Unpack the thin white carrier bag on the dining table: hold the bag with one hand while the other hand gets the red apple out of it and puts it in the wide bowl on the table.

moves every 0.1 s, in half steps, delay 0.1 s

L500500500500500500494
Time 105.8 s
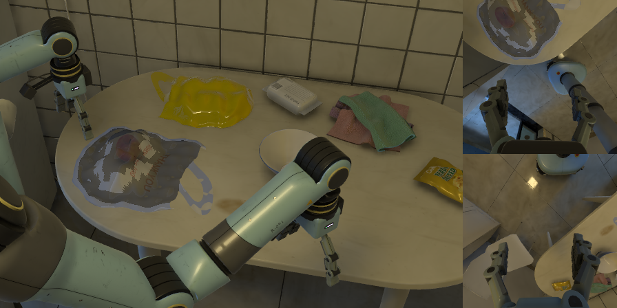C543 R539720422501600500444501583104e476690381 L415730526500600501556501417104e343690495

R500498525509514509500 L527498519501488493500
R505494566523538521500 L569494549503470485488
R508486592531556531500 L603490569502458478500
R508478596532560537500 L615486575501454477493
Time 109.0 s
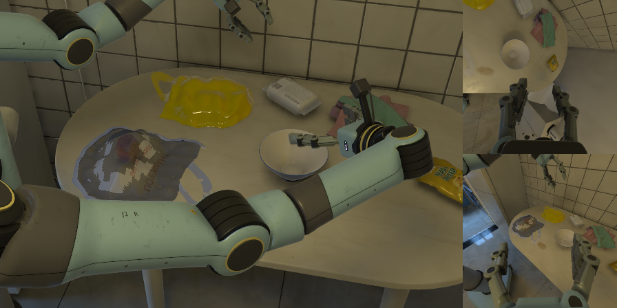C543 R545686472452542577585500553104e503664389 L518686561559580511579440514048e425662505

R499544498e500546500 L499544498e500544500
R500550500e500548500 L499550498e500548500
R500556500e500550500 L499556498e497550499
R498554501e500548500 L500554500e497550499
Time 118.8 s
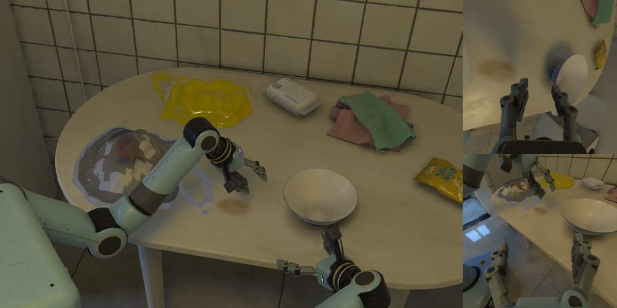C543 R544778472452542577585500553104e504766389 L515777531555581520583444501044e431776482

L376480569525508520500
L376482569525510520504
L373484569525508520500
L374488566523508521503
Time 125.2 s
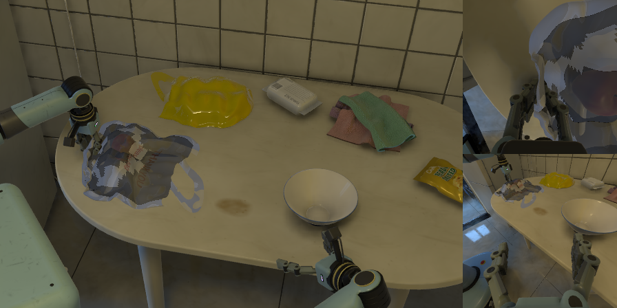C543 R544778472452542577585500553104e504766389 L404804584503599510595500468001e340752527

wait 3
L505498497
L534496483502504499500
L567494467505510497500
L585494459507514496500
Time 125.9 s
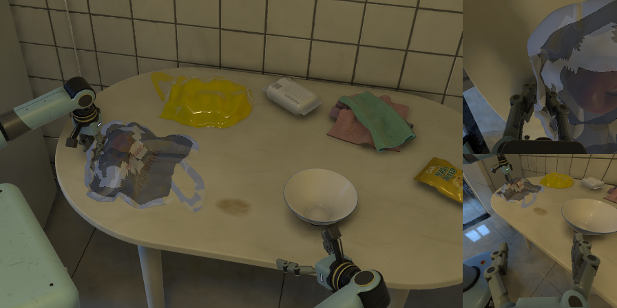C543 R544778472452543577585500553104e504766389 L408804582504599511594500467001e342754527

L587494458507516496500
L587496458506516494500
L586496457506514494500
L586496457506514494500
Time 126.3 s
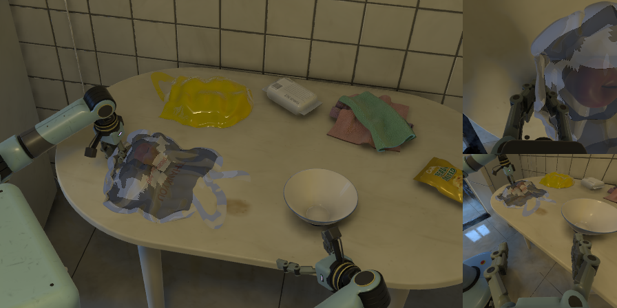C543 R544778472452543577585500553104e504766389 L426802573509599515590499456001e355767523

L586498457505516493500
L586498454505516493500
L585500455503516494500
L585500455503516494500
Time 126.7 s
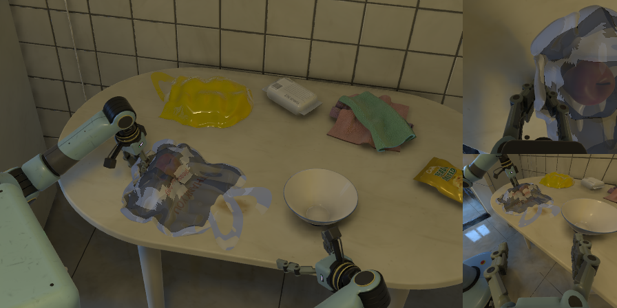C543 R544778472452543577585500553104e504766389 L443802564515597517585496447001e371778516

L585500455504516491500
L584498453504516491500
L584498453504514491500
L585500455501514490500
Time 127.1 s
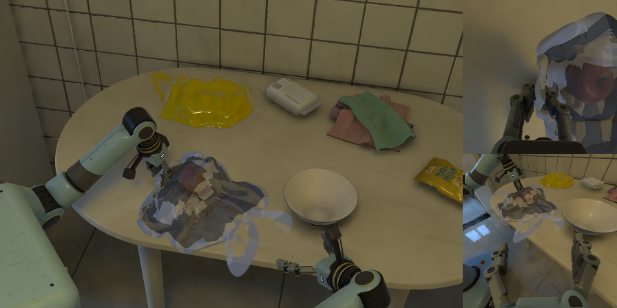C543 R544778472452543577585500553104e504766389 L461802555522596517578493437001e387784508

L585500455501516490500
L584498453501516490500
L584498453501516490500
L584498453500516491500
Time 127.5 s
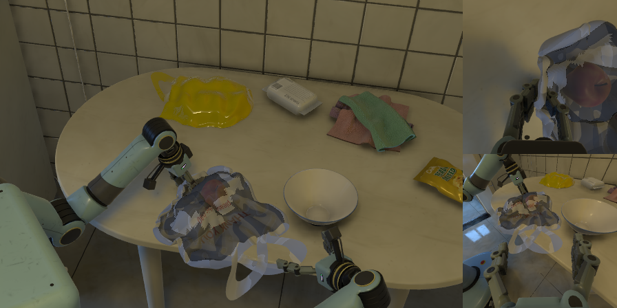C543 R544778472452543577585500553104e504766389 L478802545530594515570489429001e401786498

L584500453500516491500
L584498453500514491500
L578498454500514491500
L551498472501510493500
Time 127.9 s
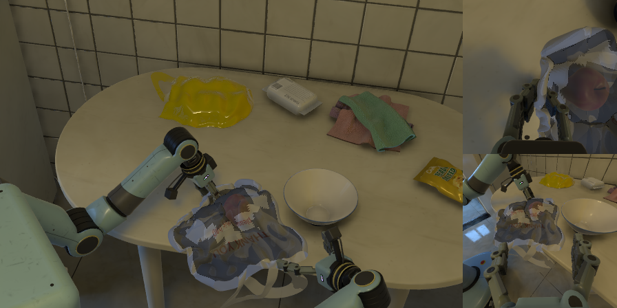C543 R544778472452543577585500553104e504766389 L496802536536592511561485422001e414784489

hold
hold
hold
hold
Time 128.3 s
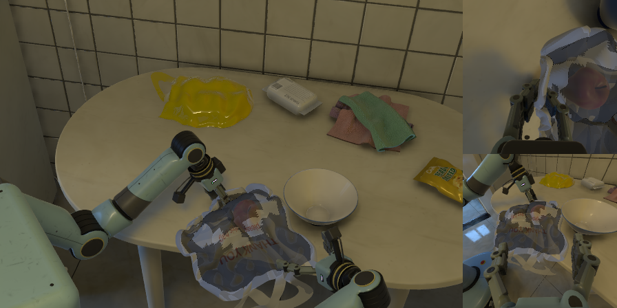C543 R544778472452542577585500553104e504766389 L500802534539592510558484420001e418783487

hold
hold
hold
hold
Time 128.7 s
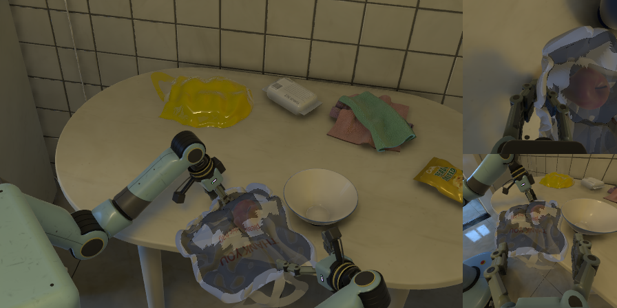C543 R544778472452542577585500553104e504766389 L500802534539592510558484420001e418783487

hold
hold
hold
hold
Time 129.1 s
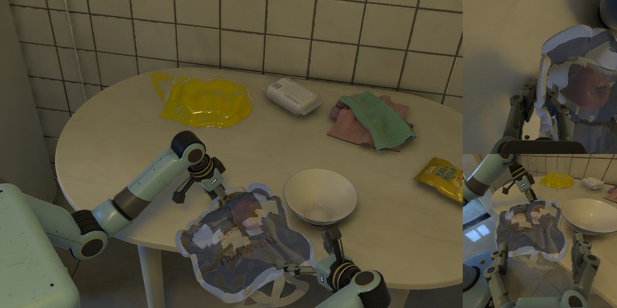C543 R544778472452542577585500553104e504766389 L500802534539592510558484420001e418783487

hold
L499472503490502494500
L498444508479504491500
L495428512474504490500
R498500501 L496432509474506490500
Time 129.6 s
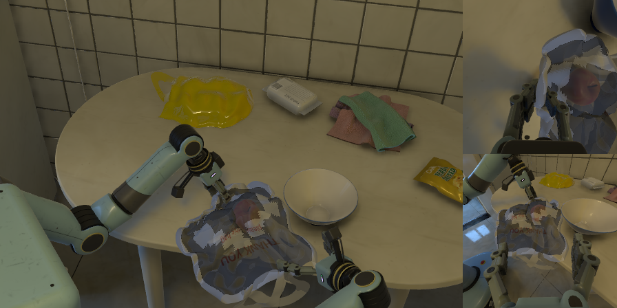C543 R544778472452542577585500553104e504766389 L500797534542591504557477421001e417782491

R496504505 L496432509474506490500
R491506508 L497428511473506488500
R485512515503502501500 L496428509470506487500
R479516521505502502500 L497428506467506486500
